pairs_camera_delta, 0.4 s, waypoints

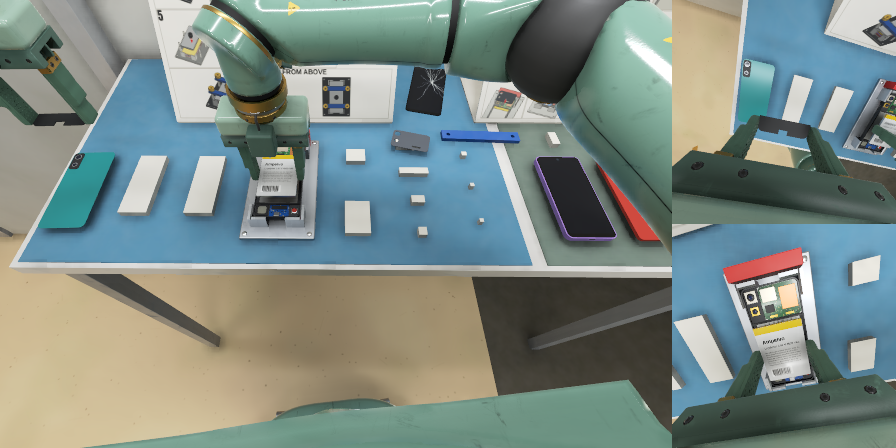R -91 -83 491, 1 51 86, 100 0 -1, 59. L -356 -142 401, 0 51 86, 100 -2 1, 67. Base. Camera 1256, 0 -51 -86

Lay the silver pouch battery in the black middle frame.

R: position x=+0 y=+3 z=+6 rotation rx=+0.3 ry=-0.2 rz=+0.1 grip=-4 | L: position x=+0 y=+0 z=+0 grip=-4 | base forward=+0 left=+0 turn_left=+0.0
